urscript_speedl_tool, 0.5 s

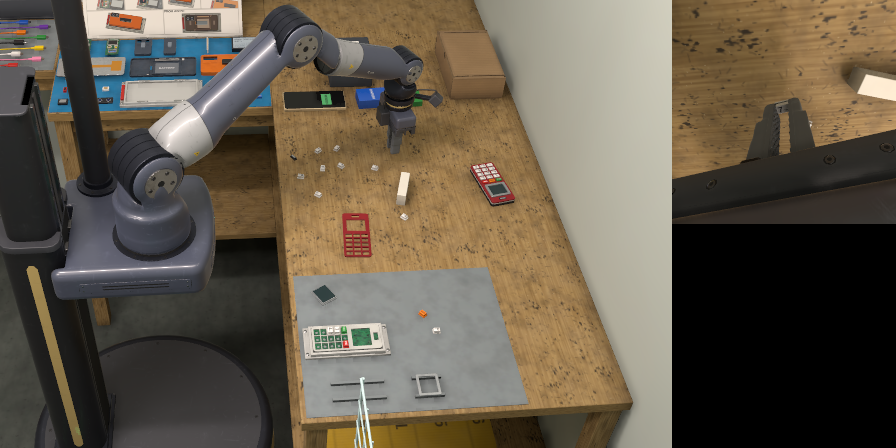R 191 1365 1673, -1 100 0, 31 1 -95, 12. Base. Camera 1410, 3 70 72, 100 -4 0

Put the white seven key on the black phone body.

speedl(in_tool([-0.159, 0.229, -0.039, 0.00, 0.00, 0.11]), a=5)
rq_move(233)
set_base([0.000, 0.000, 0.000])
